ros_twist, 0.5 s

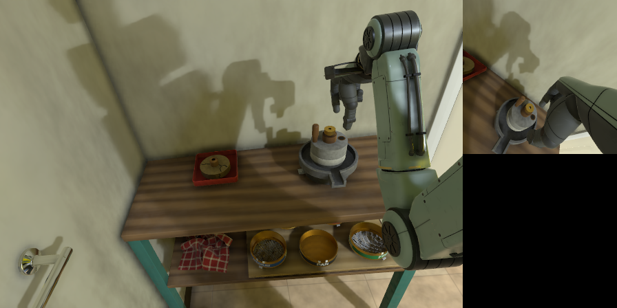R 398 -357 238, 0 0 -100, 64 -77 0, 38, tips 19 17 149, 19 96 150, 8 52 90, -14 48 79. Base. Camera 190 276 647, 55 -56 -62, -78 -61 -14

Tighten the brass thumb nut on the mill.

finished: true
